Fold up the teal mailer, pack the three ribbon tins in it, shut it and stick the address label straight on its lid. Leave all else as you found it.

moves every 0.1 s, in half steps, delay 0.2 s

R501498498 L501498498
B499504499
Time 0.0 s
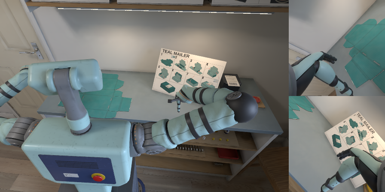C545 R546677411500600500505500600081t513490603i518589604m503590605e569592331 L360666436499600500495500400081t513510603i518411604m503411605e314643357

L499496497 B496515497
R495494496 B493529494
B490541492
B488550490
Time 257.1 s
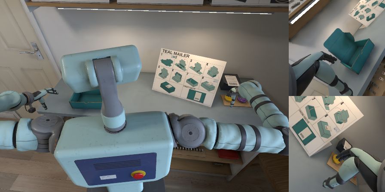C545 R623674416500600500524500597070t513498604i518581606m504580605e612622321 L369663406512595529464532412081t512511603i518411604m503410605e348594310

hold
hold
R517498534
R540502570
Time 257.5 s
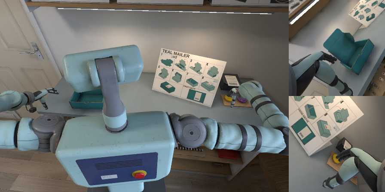C545 R624675416500600500524500597070t513498604i518581606m504580605e612622321 L369663406512595529464532412081t512511603i518411604m503410605e348594310

R552504583
R555504582e498502593
R555510578e493540589 Le499504497
R547524570e485568586
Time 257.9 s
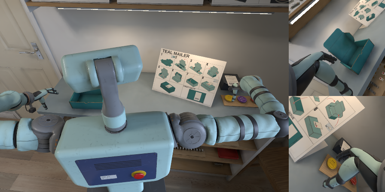C545 R632676430499600499524501597070t513498604i518581606m504580605e613619335 L369663406512595529464532412081t512511603i518411604m503410605e348594310

R528550551
R513572528
R504550512
hold
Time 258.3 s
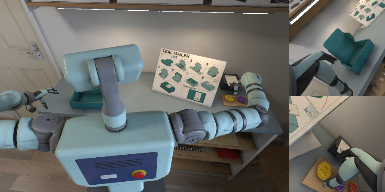C545 R641687444499600499524501597070t513498604i518581606m504580605e608635355 L369663406512595529464532412081t512511603i518411604m503410605e348594310

hold
hold
hold
R500520500
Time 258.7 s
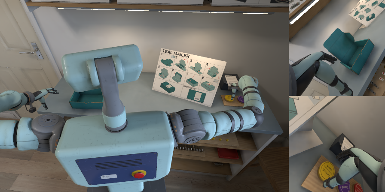C545 R641690445500600500524500597070t513498604i518581606m504580605e608636356 L369663406512595529464532412081t512511603i518411604m503410605e348594310

R499540502
R497542501
R499532497
R499516497
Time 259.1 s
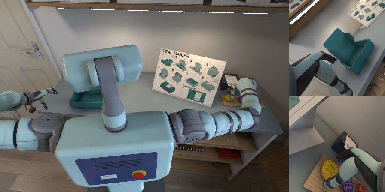C545 R641695445500600500524500597070t513498604i518581606m504580605e607639357 L369663406512595529464532412081t512511603i518411604m503410605e348595310

hold
hold
hold
Rt500503500i500498500m500497500
Rt500506500i500496500m500495500
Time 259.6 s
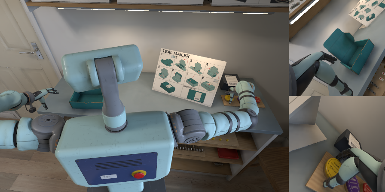C545 R641699445500600500524500597069t513499604i517581606m504580605e606642358 L369663406512595529464532412081t512511603i518411604m503410605e348594310

hold
Rt500505500i500496500m500495500
Rt500505500i500496500m500495500
Rt500505500i500496500m500495500
Rt499505500i500496500m500495500
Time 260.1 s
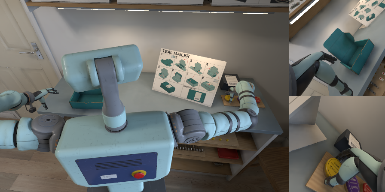C545 R641699445500600500524500597059t513504604i517576606m504575605e606642358 L369663406512595529464532412081t512511603i518411604m503410605e348594310

Rt499500500i500496500m500500499
Ri500501500
Rt500507500i500498500m500498500
Rt501514499i500494500m500495500
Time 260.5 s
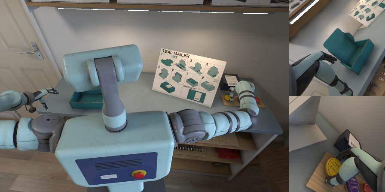C545 R641699445500600500524500597055t513505604i517573606m504573605e606642358 L369663406512595529464532412081t512511603i518411604m503410605e348594310

Rt502519499i500489500m500493500
Rm500493499
Rt501517498i500489499m500492499
hold
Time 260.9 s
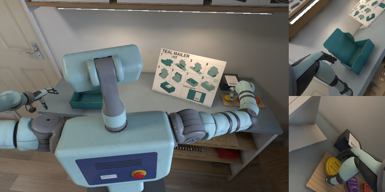C545 R641699445500600500524500597052t513508605i518573606m503572605e606642358 L369663406512595529464532412081t512511603i518411604m503410605e348594310

hold
R499490497
R499456497
R500422496
R494406487
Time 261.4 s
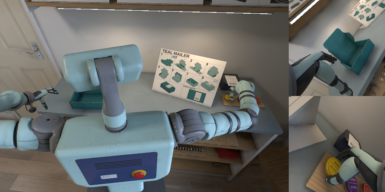C545 R640698445500600500524500597052t513507604i518572605m503572605e606642358 L369663406512595529464532412081t512511603i518411604m503410605e348594310

R487408476
R479430452500500500500
R468454431
R456476422e508448415
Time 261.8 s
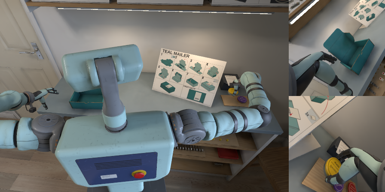C545 R638678440501600500525499597052t513507604i518572605m503572605e611625348 L369663407512595529464532412081t512511603i518411604m503410605e348594310

R451488418e503492411
R455490413
R461490420
R478490449
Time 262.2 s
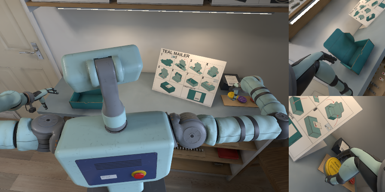C545 R630675425501600501524499597052t513507604i518572605m503572605e613619333 L369663406512595529464532412081t512511603i518411604m503410605e348595310

hold
hold
hold
hold
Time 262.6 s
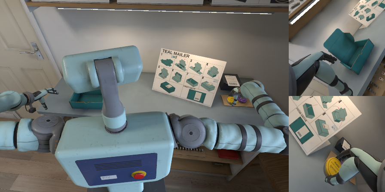C545 R626674416500600500524499597052t513507604i518572605m503572605e612621321 L369663406512595529464532412081t512511603i518411604m503410605e348595310

B500501500
B502508500
B505522500
B507537500
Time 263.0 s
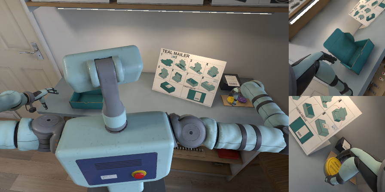C545 R626674416500600500524500597052t513507604i518572605m503572605e612621321 L369663406512595529464532412081t512511603i518411604m503410605e348595310

B509547500
B511552500
B511552500
B509546500
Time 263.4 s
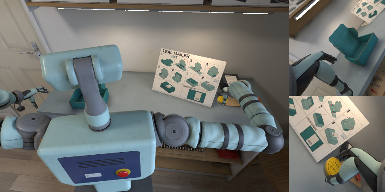C545 R605673418500600500524500597052t513507604i518572605m503572605e591621323 L348663408512595529464532412081t512511603i518411604m503410605e327595312

B507535500
B504521500
hold
hold
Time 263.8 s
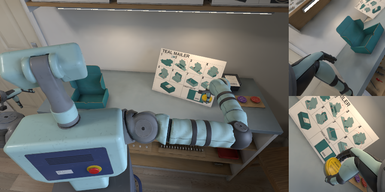C545 R588673420501600500524500597052t513507604i518572605m503572605e576621325 L331664410512595529464532412081t512511603i518411604m503410605e312595314

hold
hold
R492492499
hold
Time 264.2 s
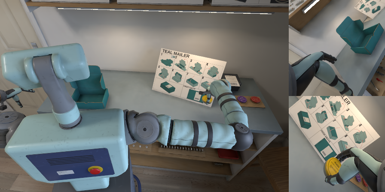C545 R590675419500600500524500597052t513507604i518572605m503572605e575621325 L333662410511595529464531412081t512511603i518411604m503410605e311595314

hold
hold
hold
hold
